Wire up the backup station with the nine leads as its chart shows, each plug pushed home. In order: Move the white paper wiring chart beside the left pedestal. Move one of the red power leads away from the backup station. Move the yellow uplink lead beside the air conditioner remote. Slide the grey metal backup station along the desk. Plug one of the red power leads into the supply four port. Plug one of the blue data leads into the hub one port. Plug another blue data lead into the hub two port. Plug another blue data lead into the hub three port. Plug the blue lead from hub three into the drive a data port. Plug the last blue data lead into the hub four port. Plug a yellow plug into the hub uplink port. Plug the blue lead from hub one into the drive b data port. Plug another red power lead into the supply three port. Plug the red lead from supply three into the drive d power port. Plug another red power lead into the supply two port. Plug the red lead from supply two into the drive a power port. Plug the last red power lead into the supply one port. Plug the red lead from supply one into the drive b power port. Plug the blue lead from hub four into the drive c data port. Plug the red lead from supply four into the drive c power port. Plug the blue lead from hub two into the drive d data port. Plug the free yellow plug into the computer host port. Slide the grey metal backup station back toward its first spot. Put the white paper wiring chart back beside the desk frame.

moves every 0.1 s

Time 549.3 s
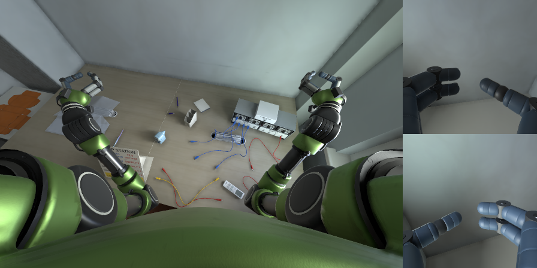C562 R608586363489486598401511491021t500481629i512518630m488519631e562655255 L391586360508487599401489507025t500522629i512479630m488479630e440655253 E500562

hold
B499500500
B492499501
B479498503
B464497506
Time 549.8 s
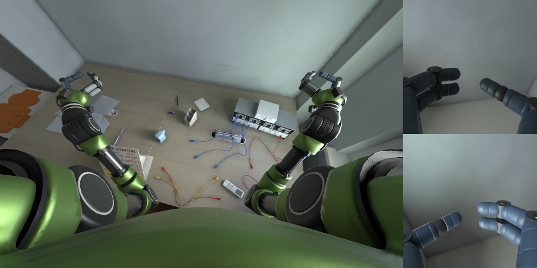C562 R608586362489487599401511491021t500481629i512518630m488519631e562655251 L391587360508487599401489507025t500522629i512479630m488479630e441655249 E500562

B453496508
B447495509
B447495508
B454496507
B466497505
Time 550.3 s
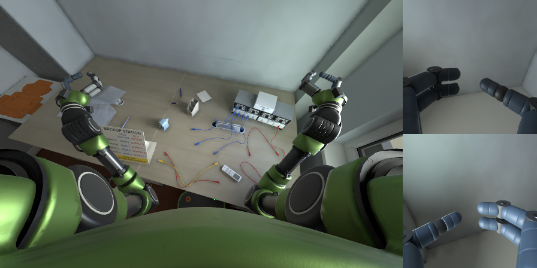C561 R608585363489485598401511491021t500481629i512518630m488519631e562655258 L391585361508486599401489507025t500522629i512479630m488479630e440655256 E500562

B482499503
hold
hold
hold
hold
